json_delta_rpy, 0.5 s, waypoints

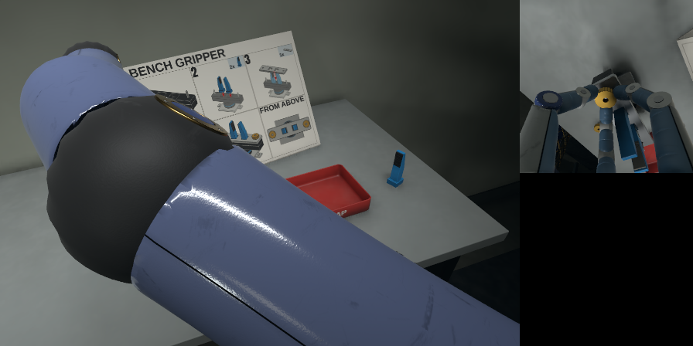R 673 46 104, 0 0 -100, 10 -99 0, 22, tips 0 -20 145, 16 9 145, -16 9 146. Camera 214 144 492, 62 -48 -62, -66 -75 -8

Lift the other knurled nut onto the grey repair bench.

{"arm": {"position": {"x": -22.8, "y": 6.8, "z": 28.7}, "rotation": {"roll": -0.1, "pitch": -0.1, "yaw": -14.0}, "grip": 0.05, "thumb": {"thumb_x": 0.0, "thumb_y": 12.2, "thumb_z": -6.0}, "index": {"index_x": -15.5, "index_y": -8.5, "index_z": -8.5}, "middle": {"middle_x": 17.0, "middle_y": -10.0, "middle_z": -9.8}}}
